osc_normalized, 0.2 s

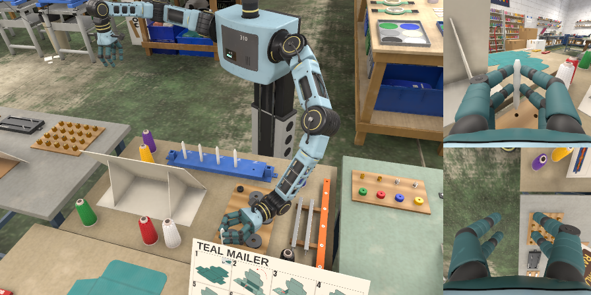R 435 -480 410, 0 0 -100, 86 51 0, 49, tips 19 -33 131, 19 33 131, -19 33 131, -19 -33 131. L 586 386 132, 99 -17 0, -17 -99 0, 6, tips 18 11 129, 19 -11 131, -19 -12 131, -19 11 131. Base. Camera 939 844 968, -49 -60 -64, -74 67 -7

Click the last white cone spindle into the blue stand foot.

[0.000, 0.000, 0.000, 0.000, 0.000, 0.000, 0.11, 0.000, 0.000, 0.000, 0.000, 0.000, 0.000, 0.000, 0.000, 0.000, 0.000, 0.000, 0.000, -0.011, 0.004, 0.037, 0.000, 0.000, 0.000, 1.00, 0.000, 0.000, 0.000, 0.000, 0.000, 0.000, 0.000, 0.000, 0.000, 0.000, 0.000, 0.000, 0.000, 0.000, 0.000]
